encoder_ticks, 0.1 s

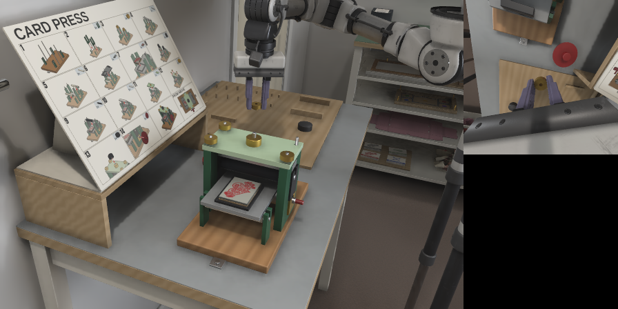R joints 34 97 -78 114 -79 98 -34, 641 175 160, 0 -1 -100, 90 44 -1, 24. Torso joints 617. Base. Camera 357 1095 550, 30 -82 -48, -93 -37 4
2434,3149,1158,3345,1152,3166,1658,24,617,0,0,2048

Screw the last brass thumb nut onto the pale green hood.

2392,3155,1174,3353,1169,3172,1604,12,617,0,0,2048
